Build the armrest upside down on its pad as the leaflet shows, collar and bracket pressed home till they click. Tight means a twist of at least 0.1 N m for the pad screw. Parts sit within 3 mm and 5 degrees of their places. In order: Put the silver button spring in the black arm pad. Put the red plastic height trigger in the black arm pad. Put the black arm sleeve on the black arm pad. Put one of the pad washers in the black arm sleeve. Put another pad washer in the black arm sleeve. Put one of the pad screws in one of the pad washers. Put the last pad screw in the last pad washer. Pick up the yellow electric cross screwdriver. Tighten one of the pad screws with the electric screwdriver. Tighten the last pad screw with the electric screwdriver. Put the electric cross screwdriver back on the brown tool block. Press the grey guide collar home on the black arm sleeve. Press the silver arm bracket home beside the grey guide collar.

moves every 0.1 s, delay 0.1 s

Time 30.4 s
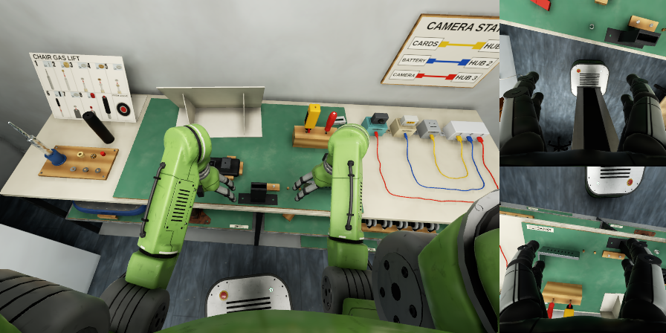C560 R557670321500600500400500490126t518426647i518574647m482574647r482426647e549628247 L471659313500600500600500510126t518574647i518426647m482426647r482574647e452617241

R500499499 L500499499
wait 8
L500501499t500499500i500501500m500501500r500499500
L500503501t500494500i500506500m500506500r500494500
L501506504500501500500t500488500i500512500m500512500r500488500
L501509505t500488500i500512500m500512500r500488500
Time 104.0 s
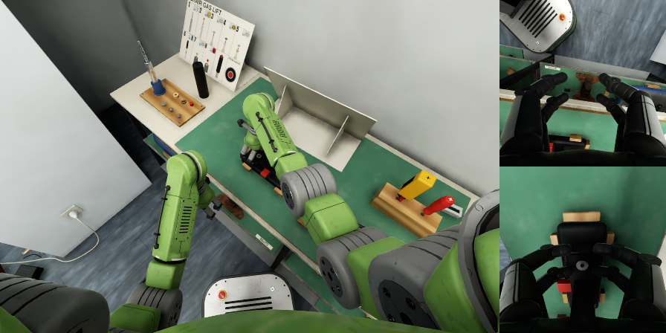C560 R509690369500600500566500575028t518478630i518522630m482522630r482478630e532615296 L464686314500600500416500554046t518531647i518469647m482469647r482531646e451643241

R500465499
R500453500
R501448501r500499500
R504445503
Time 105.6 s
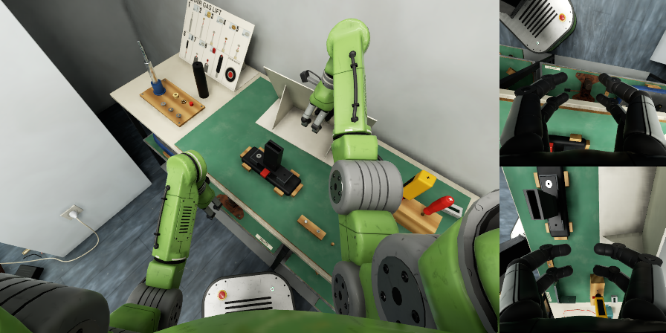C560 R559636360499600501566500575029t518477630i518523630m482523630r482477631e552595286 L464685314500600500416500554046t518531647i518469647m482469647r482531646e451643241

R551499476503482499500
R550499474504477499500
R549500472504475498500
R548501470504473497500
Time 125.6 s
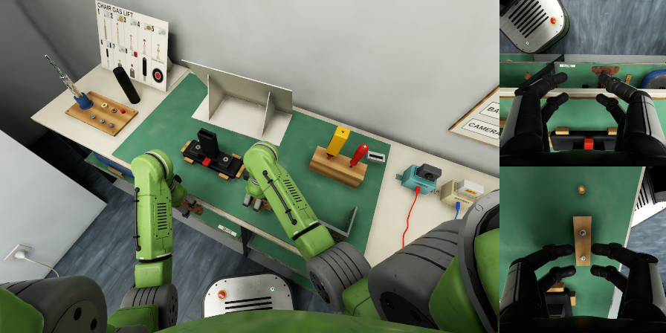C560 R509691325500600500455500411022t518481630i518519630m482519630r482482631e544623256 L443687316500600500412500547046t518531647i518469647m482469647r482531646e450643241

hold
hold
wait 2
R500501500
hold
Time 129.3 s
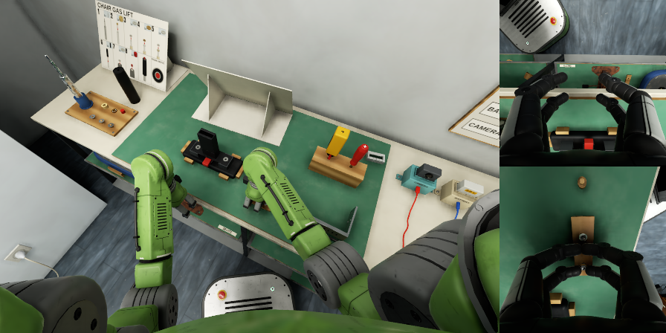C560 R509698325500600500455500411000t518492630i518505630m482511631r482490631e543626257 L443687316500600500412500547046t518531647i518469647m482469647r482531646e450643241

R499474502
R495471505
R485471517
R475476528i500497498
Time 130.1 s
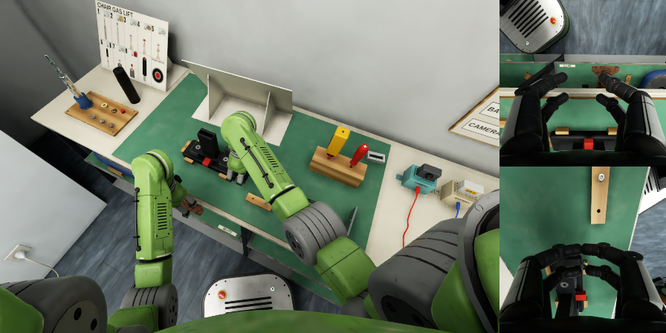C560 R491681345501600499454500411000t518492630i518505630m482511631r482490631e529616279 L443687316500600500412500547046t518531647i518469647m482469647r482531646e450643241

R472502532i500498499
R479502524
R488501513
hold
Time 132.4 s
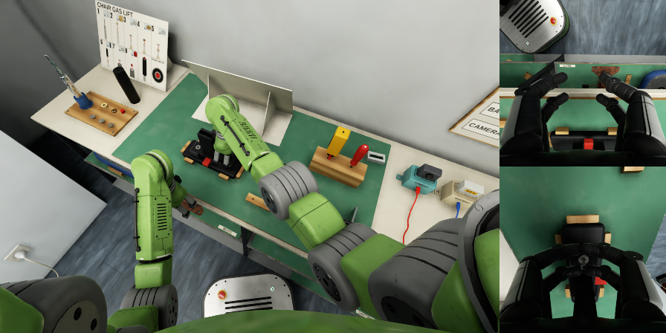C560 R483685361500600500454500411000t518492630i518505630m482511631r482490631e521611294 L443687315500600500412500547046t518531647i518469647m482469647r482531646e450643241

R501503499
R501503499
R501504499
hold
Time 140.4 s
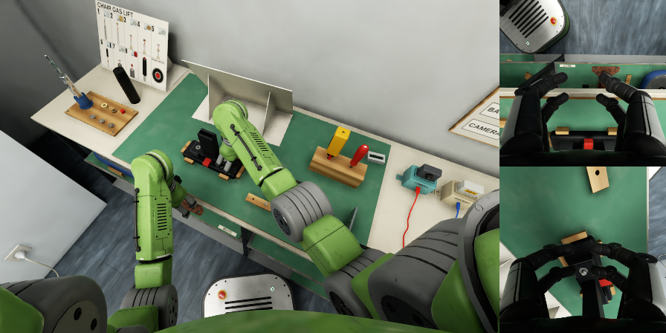C560 R492682348500600501420501440021t518481631i518519631m482519631r482481631e531616278 L443687316500600500412500547046t518531647i518469647m482469647r482531646e450643241

R527510464499537500500
R526511463499537500500
R525511463499537500500
R526512464499536500500
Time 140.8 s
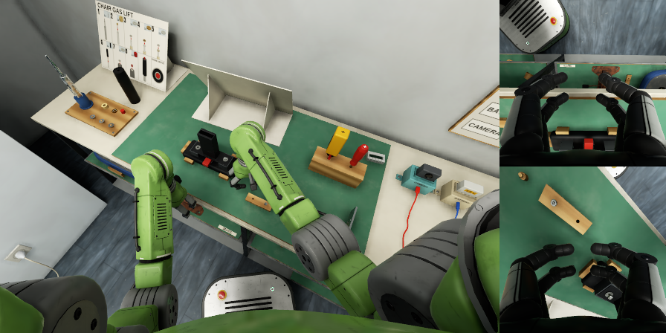C560 R503686333500600501400500491021t518481631i518519631m482519631r482481631e540618262 L443687316500600500412500547046t518531647i518469647m482469647r482531646e450643241

R526512465499535500500e519505467
R522510470499530500500e515506471
R516507476499523499500e511503478
R509504487499513499500
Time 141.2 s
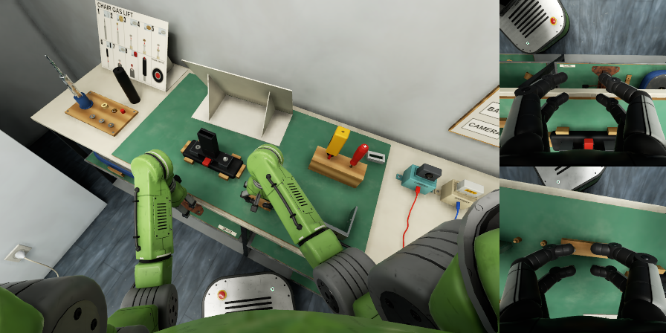C560 R512690320499600501406499535021t518481631i518519631m482519631r482481631e546619251 L443687316500600500412500547046t518531647i518469647m482469647r482531646e450643241

hold
hold
hold
R500499499
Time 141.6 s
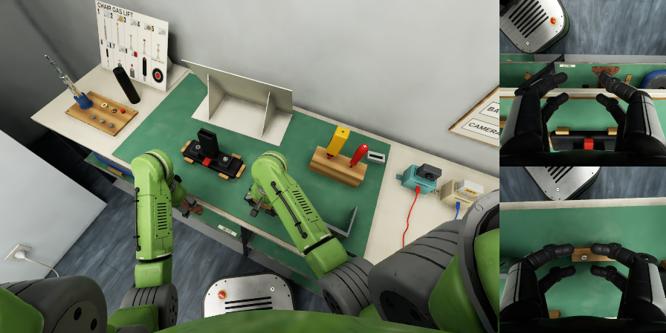C560 R514691317500600500411500546021t518481631i518519631m482519631r482481631e547619248 L443687316500600500412500547046t518531647i518469647m482469647r482531646e450643241

hold
hold
hold
R500509500
R499518500
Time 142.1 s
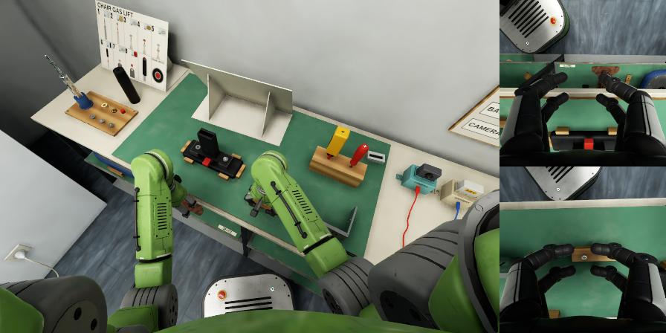C560 R514691317500600500411500546021t518481631i518519631m482519631r482481631e547619248 L443687316500600500412500547046t518531647i518469647m482469647r482531646e450643241

R499518499
R500513499501500501500
R501507499
hold
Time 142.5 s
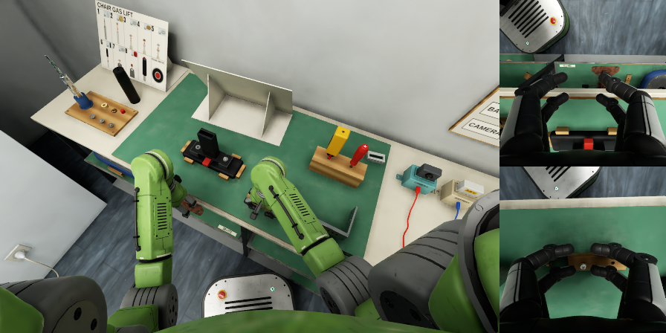C560 R514698317500600500411500546021t518481631i518519631m482519631r482481631e547621249 L443687316500600500412500547046t518531647i518469647m482469647r482531646e450643241

hold
Rt500504500i500497500m500497500r500503500
Rt500506500i500495500m500495500r500505500
Ri500495500r500505500
Rt500504500i500495500m500495500r500505500
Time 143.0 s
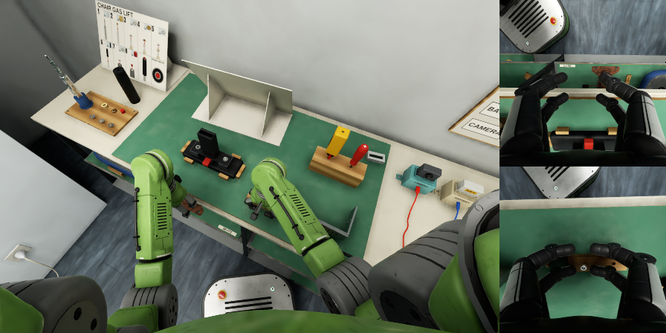C560 R514699317500600500411500546014t518486631i518516631m482516631r482484631e547622249 L443687316500600500412500547046t518531647i518469647m482469647r482531646e450643241

Rt500503500i500495500m500495500r500505500
Rt500503500i500495500m500495500r500505500
Rt500503500i500495500m500495500r500505500
Rt500504500i500495500m500499500r500501500
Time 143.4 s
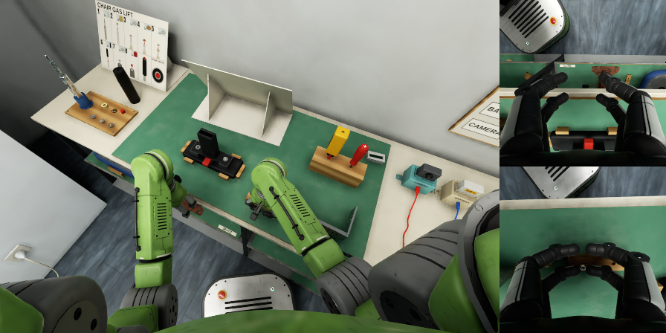C560 R514699317500600501411499546006t518489631i518511631m482511631r482489631e547622249 L443687316500600500412500547046t518531647i518469647m482469647r482531646e450643241

Rt500504500i500495500m500500499r500500499
Rt500504499m500500499r500500499
Rt500500499i500498499m500497499r500503499
Rt500500498i500497497m500495498r500505498
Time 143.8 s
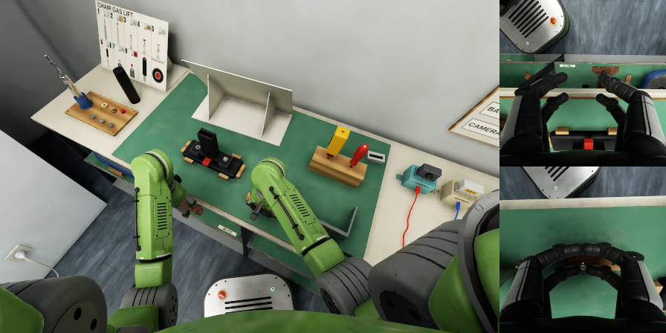C560 R514699317500600501411500546000t518493631i518506632m482511631r482489631e547622249 L443687316500600500412500547046t518531647i518469647m482469647r482531646e450643241

hold
Rt500501499
Ri500498499
hold
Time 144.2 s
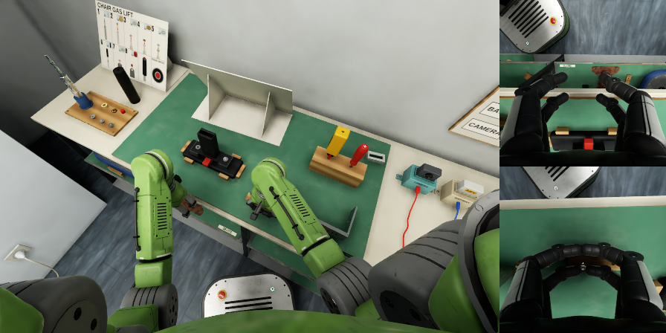C560 R514698317500600501411500546000t518492630i518505630m482511631r482490631e547622249 L443687316500600500412500547046t518531647i518469647m482469647r482531646e450643241

hold
R500500499
hold
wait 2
R500491499
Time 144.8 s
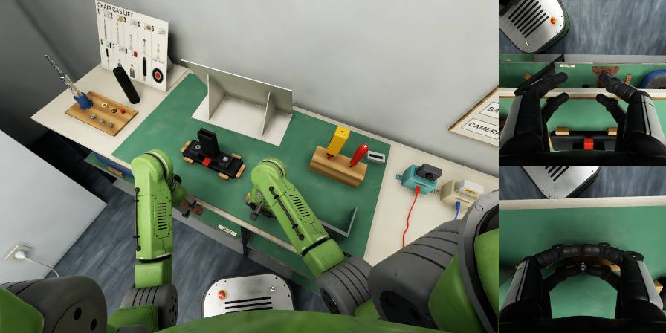C560 R514699317500600501411500546000t518492630i518505630m482511631r482490631e547622249 L443687316500600500412500547046t518531647i518469647m482469647r482531646e450643241

R499480500
R496473502r500504498
R492470505e496495507
R488470508e494498511
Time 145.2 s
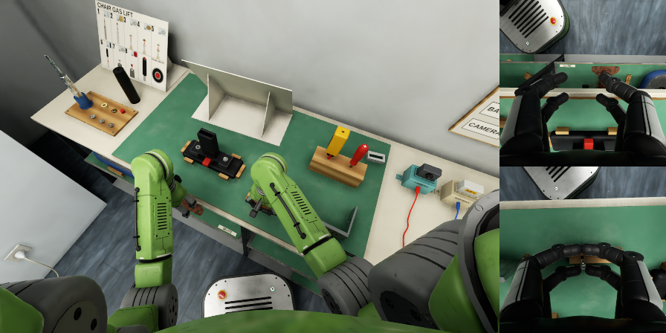C560 R513691318500600501411499546000t518492630i518505630m482511631r482490631e547619248 L443687316500600500412500547046t518531647i518469647m482469647r482531646e450643241

R487472509e492499513
R491483505e495500509
R497495501e498501504
Re499500502
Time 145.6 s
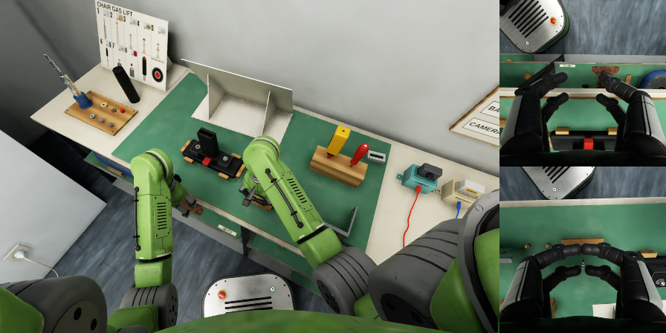C560 R508680321500600501411499546000t518492630i518505630m482511631r482490631e545618252 L443686316500600500412500547046t518531647i518469647m482469647r482531646e450643241

hold
hold
hold
Re500501501 Le500497501
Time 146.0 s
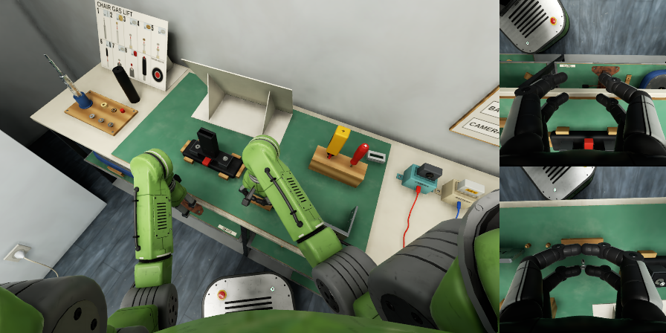C560 R508680321500600501411500546000t518492630i518505630m482511631r482490631e545618253 L443686316500600500412500547046t518531647i518469647m482469647r482531646e450643241

R500498499e500500501 L500498499e500495500
R500496499e500497501 L500496499e500494500
R501497499 Le500496500
hold
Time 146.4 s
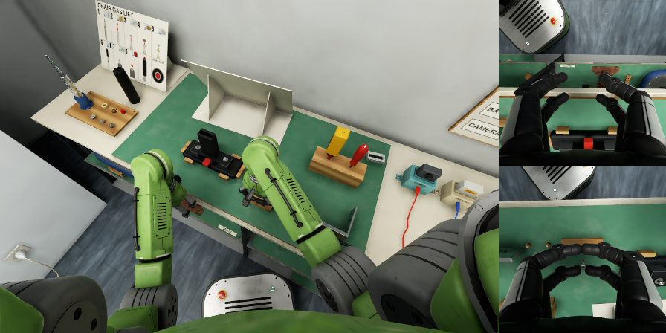C560 R508681321500600500411500546000t518492630i518505630m482511631r482490631e545619252 L443686316500600500412500547046t518531647i518469647m482469647r482531646e450643241

hold
hold
R500499499 B503505500
B510515500
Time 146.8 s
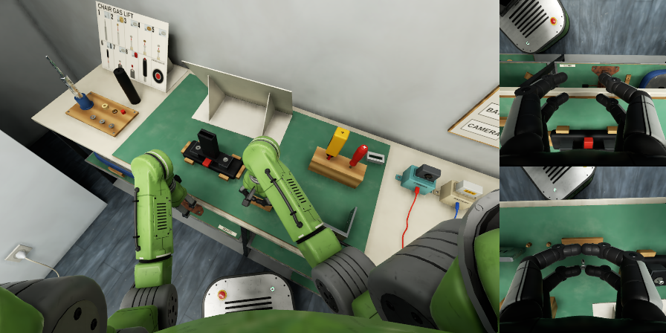C560 R508681321499600501411499546000t518492630i518505630m482511631r482490631e544619253 L442687316500600500412500547046t518531647i518469647m482469647r482531646e449643242

B519528501
B526539501
B530544501
B530545501
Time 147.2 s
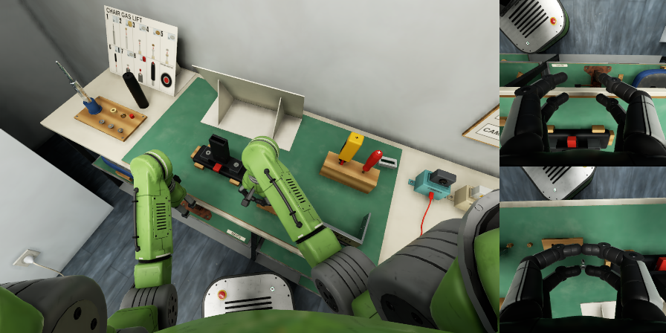C560 R508681321500600501411499546000t518492630i518505630m482511631r482490631e544619253 L442687316500600501412500547046t518531647i518469647m482469647r482531646e449643242

B527540501
B520529501
L506496496 B511516500
L507496496500500501500
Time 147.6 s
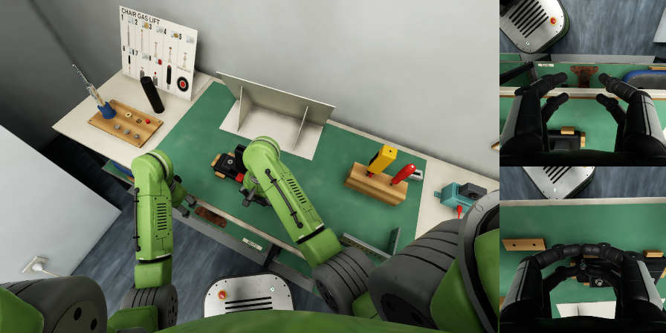C560 R510681320501600500411500546000t518492630i518505630m482511631r482490631e549619250 L445687315501600500412501547046t518531647i518469647m482469647r482531646e454642239

hold
hold
hold
hold
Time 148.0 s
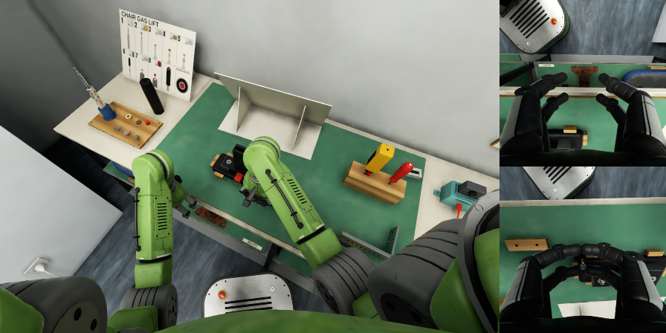C560 R508681321499600501411499546000t518492630i518505630m482511631r482490631e543619253 L442686316500600500412499547046t518531647i518469647m482469647r482531646e448643242

hold
hold
hold
hold
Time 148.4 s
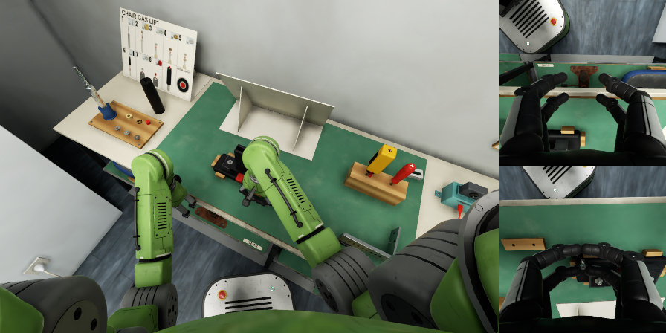C560 R509681321500600500411500546000t518492630i518505630m482511631r482490631e545619252 L443687316500600500412500547046t518531647i518469647m482469647r482531646e450642241

hold
hold
hold
R489490503500508500500
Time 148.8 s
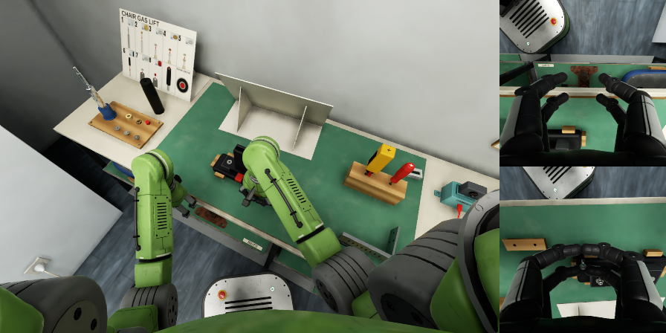C560 R508681321500600501411499546000t518492630i518505630m482511631r482490631e545619253 L443687316500600500412500547046t518531647i518469647m482469647r482531646e450643241

R478479506500516500500e489494514
R471472510500521500500e484494521
R469468514500525500500e480490526
R469466519500526500500e477486529
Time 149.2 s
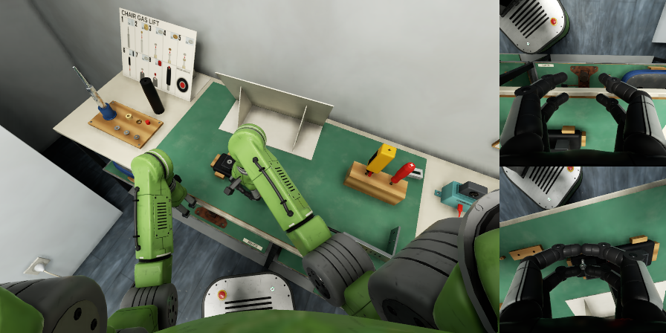C560 R497669326500600501429500570000t518492630i518505630m482511631r482490631e538615261 L443686316500600500412500547046t518531647i518469647m482469647r482531646e450642241

R470467522500526500500e476484531
R472470526500526500500e475481532
R473472530500527501500
R476479535500527501500
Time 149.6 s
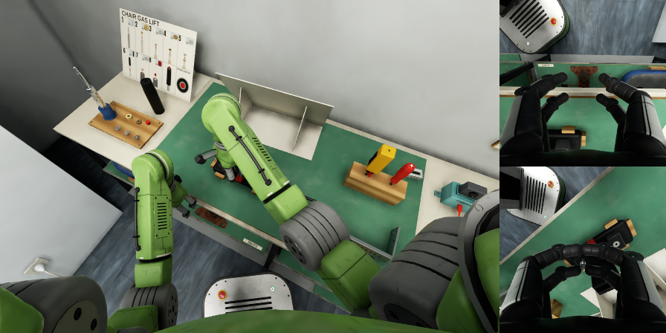C560 R486658336501600500457500590000t518492630i518505630m482511631r482490631e530610271 L443687316500600500412500547046t518531647i518469647m482469647r482531646e450643241

R480489539501526500500
R486506538501526500500
R491523533501526501500
R496537525501526501500
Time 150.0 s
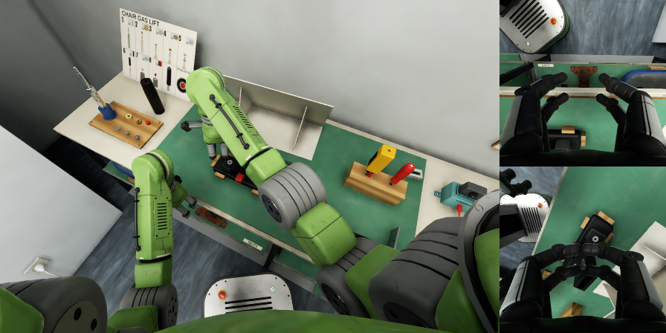C560 R477659353501600499501501600000t518492630i518505630m482511631r482490631e519601290 L443687316500600500412500547046t518531647i518469647m482469647r482531646e450643241

R500544516502525501500
R502546509502525501500
R502544504502523501500
R501534501502517501500
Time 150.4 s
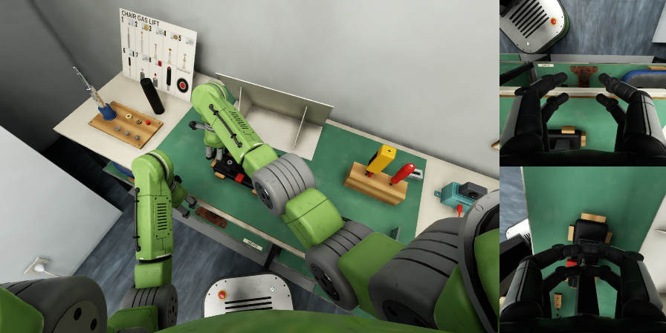C560 R477675359501600498533501594000t518492630i518505630m482511631r482490631e518604294 L443687315500600500412500547046t518531647i518469647m482469647r482531646e450643241

R501522500502511501500
R502511499
R502504499501501500500
R501500499
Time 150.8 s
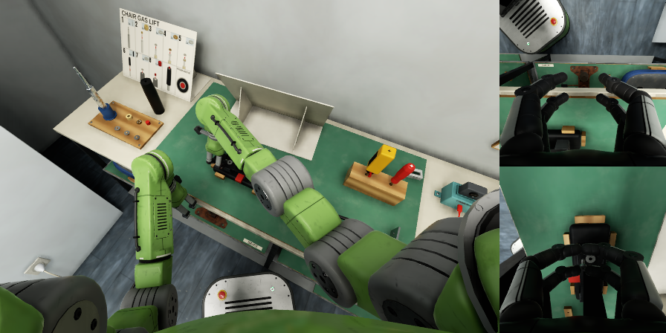C560 R477684359500600500546500589000t518492630i518505630m482511631r482490631e518607295 L443687315500600500412500547046t518531647i518469647m482469647r482531646e450643241

hold
hold
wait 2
R506500503e502503503
R510501507e503502506
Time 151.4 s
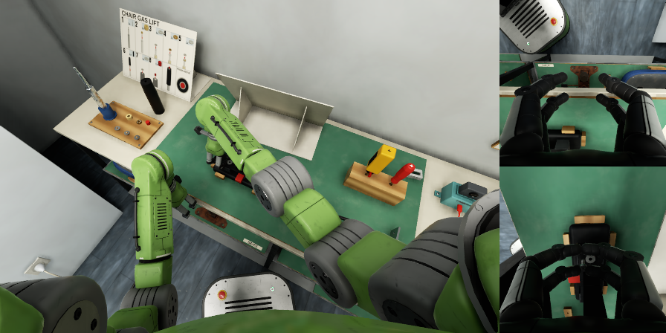C560 R477684359500600500546500589000t518492630i518505630m482511631r482490631e518607295 L443687315500600500412500547046t518531647i518469647m482469647r482531646e450643241

R508502506e502500506
R504504502e500500503
R502505500e500502502
R501504499e499502502
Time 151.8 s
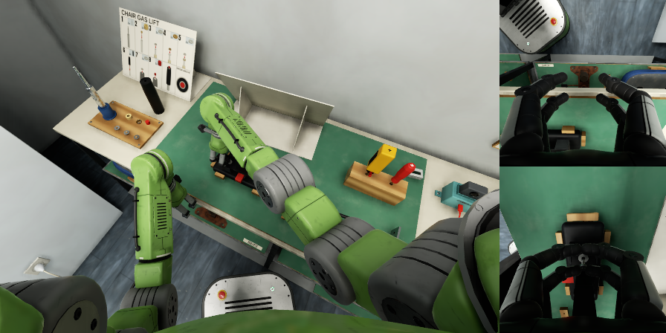C560 R480685361500600500546500589000t518492630i518505630m482511631r482490631e518607296 L443686315500600500412500547046t518531647i518469647m482469647r482531646e450642241

R500504499e499501501
R500504499e499502502 Le500499501
R501504499
R501503499
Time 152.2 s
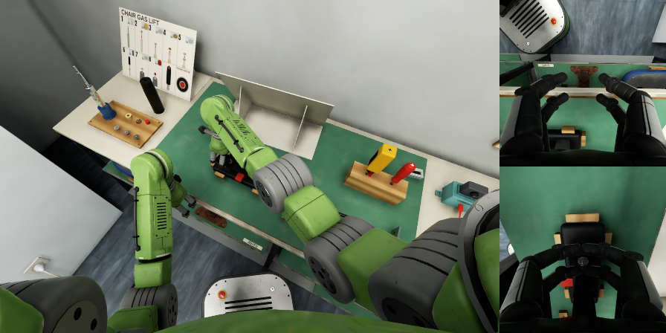C560 R480687362500600500546500589000t518492630i518505630m482511631r482490631e518608296 L443686315500600500412500547046t518531647i518469647m482469647r482531646e450642241

R501502499
R500501499
hold
R501500499m500499500
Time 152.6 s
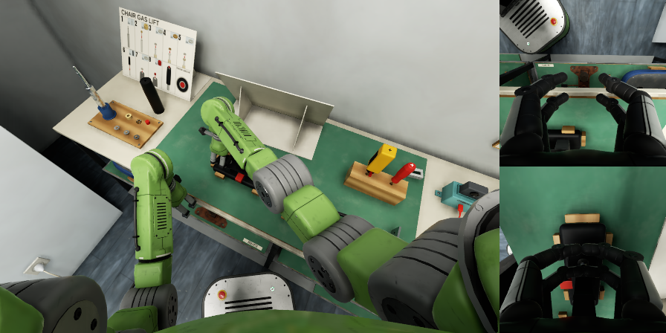C560 R479688362500600500546500589000t518492630i518505630m482507629r482493629e518608297 L443686315500600500412500547046t518531647i518469647m482469647r482531646e450642241

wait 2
Ri500499499m500501500
Rt500496500i500505500m500505501r500496501
R501499499t500491500i500511500m500510501r500491501
Rt500490501i500512501m500511502r500489502
Rm500509502r500489502
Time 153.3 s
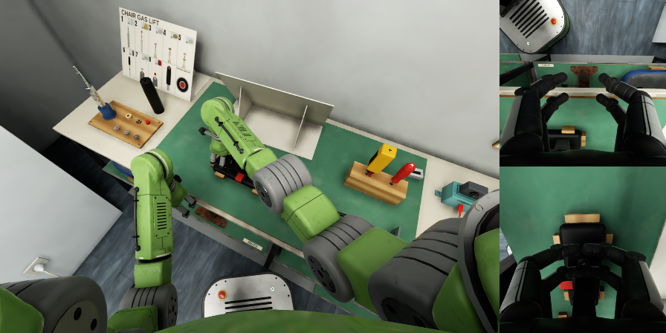C560 R480688362500600500546500589004t518489630i518509630m482510629r482490629e518608297 L443686315500600500412500547046t518531647i518469647m482469647r482531646e450642241

Rm500504501r500494501
Rt500499500i500502500r500498500
R500499499
hold
hold
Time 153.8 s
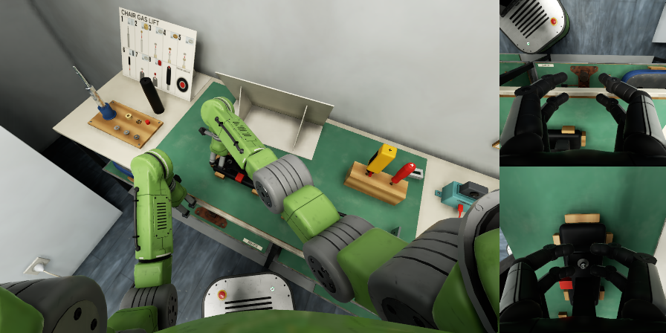C560 R479688362500600500546500589021t518482631i518518631m482518631r482481631e518608297 L443686315500600500412500547046t518531647i518469647m482469647r482531646e450642241

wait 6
R501491499
R501485499
R501489499
hold
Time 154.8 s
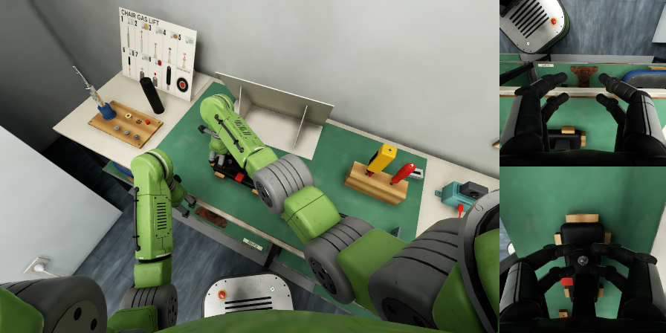C560 R479684362500600501546499589021t518482631i518518631m482518631r482481631e518607296 L443686315500600500412500547046t518531647i518469647m482469647r482531646e450642241

hold
hold
Rt500498502i500502502m500502502r500498502
Rt500487511i500514511m500514511r500487511
Rt500469517i500534517m500534517r500467517
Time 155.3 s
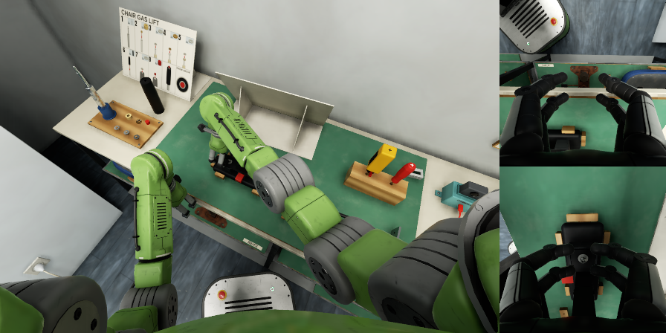C560 R479684362500600500546500589021t518481631i518518631m482519631r482481631e518607296 L443686315500600500412500547046t518531647i518469647m482469647r482531646e450642241

Rt500456514i500544514m500543514r500457514
Rt500461506i500539506m500539506r500461506
Rt500473499i500527499m500527499r500473499
hold
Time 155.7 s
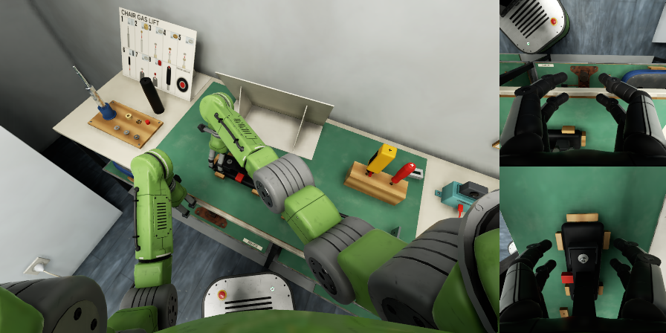C560 R479684362500600500546500589114t518435648i518564648m482564648r482436648e518607296 L443686315500600500412500547046t518531647i518469647m482469647r482531646e450642241

hold
hold
Ri500501500
R502493498t500510500i500494500m500495500r500506500
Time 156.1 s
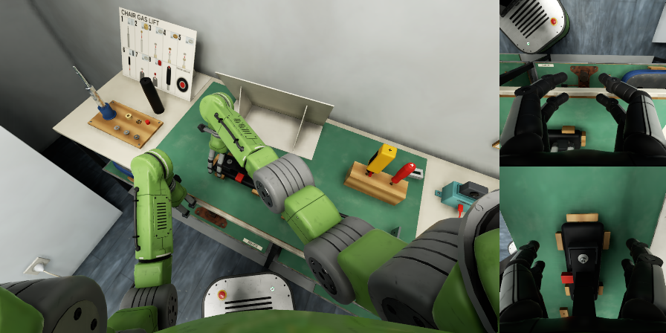C560 R479684362500600500546500589126t518426647i518573646m482574647r482427647e518607296 L443686315500600500412500547046t518531647i518469647m482469647r482531646e450642241

R504482498t500513500i500488500m500489500r500512500
R508470497t500512500i500488500m500488500r500512500
R512459497t500508500i500489500m500489500r500511500
R516452497t500506500i500489500m500489500r500511500
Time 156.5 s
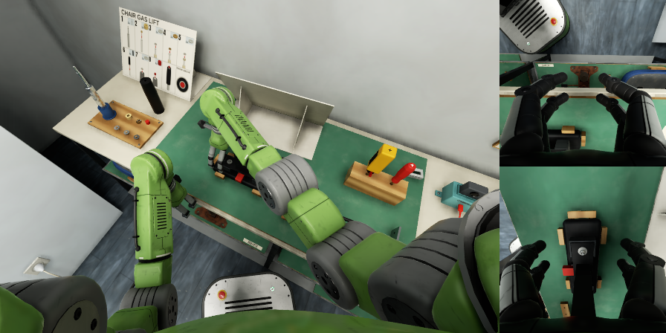C560 R481677361500600501546499589109t518438647i518563647m482564647r482437647e520605294 L443686315500600500412500547046t518531647i518469647m482469647r482531646e450642241

R521450498i500488500m500489500r500511500
R526452498t500505500i500489500m500489500r500511500
R530455499t500506500i500488500m500489500r500511500e513483499
R535459500t500507500i500488500m500489500r500512500e515485500
